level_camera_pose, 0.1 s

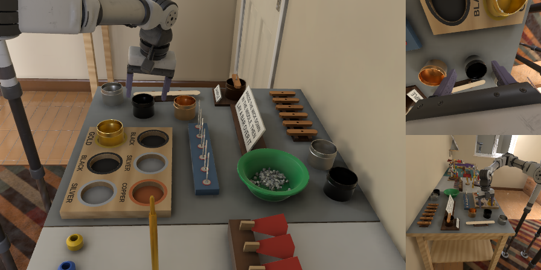R -125 451 824, -19 98 11, -97 -16 -19, 80. Base. Camera 529, 3 57 82, 100 -5 0
R469613456481598511403484481080 B500500500

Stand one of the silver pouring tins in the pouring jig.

R466613461485599496402484490080
